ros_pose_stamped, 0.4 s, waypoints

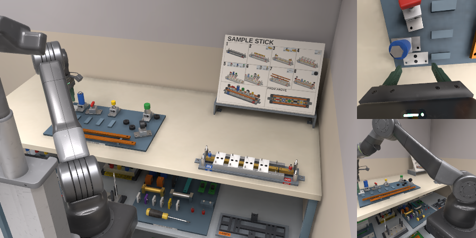R 637 384 42, 0 0 -100, -100 0 0, 80. Base. Camera -699 -518 933, 81 23 -54, 26 -96 -1
pose: {position: {x: 0.6374, y: 0.3836, z: 0.0420}, orientation: {x: 0.709, y: -0.706, z: 0.001, w: 0.001}}
gripper: {position: 0.0797}
base: {forward: 0.0000, left: 0.0000, turn_left: 0.000}

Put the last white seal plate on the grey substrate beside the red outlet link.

pose: {position: {x: 0.6385, y: 0.3816, z: 0.0225}, orientation: {x: 0.709, y: -0.705, z: 0.001, w: -0.001}}
